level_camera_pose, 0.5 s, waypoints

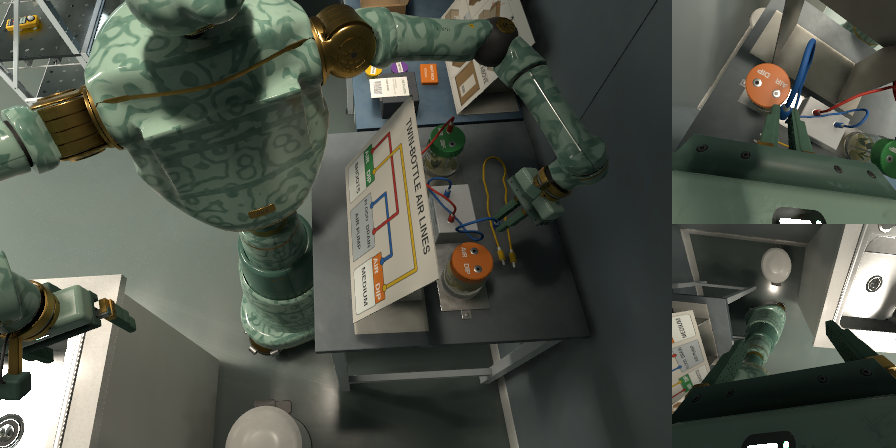R -391 638 155, 0 100 0, -93 0 -36, 110. L 311 870 450, -51 84 -16, -34 -3 94, 13. Base. Camera 1959, -4 89 46, 100 5 0
R402659289500600500407500464110 L578717362449584484466497594013 B500500500

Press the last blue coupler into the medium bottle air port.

R402660289 L571725357431568475466501594000
